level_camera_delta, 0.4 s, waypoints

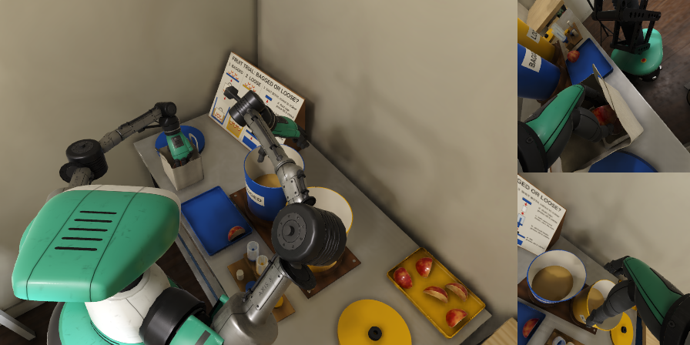R 52 722 708, 1 100 -1, 82 0 57, 96, tips 15 -12 123, 21 106 124, 4 106 125, -13 107 122, -28 104 102. L -302 1050 948, -10 98 14, -51 -17 84, 29, tips 15 -24 124, 24 -67 125, 7 -68 125, -10 -43 56, -22 -42 51. Base. Camera 1898, 0 76 65, 100 0 0

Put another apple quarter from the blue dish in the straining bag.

R500500500t500500500i500500500m500500500r500500500l500500500 L500495500500500500503t500501500i500498500m500498500r500501500l501501501 B500500500
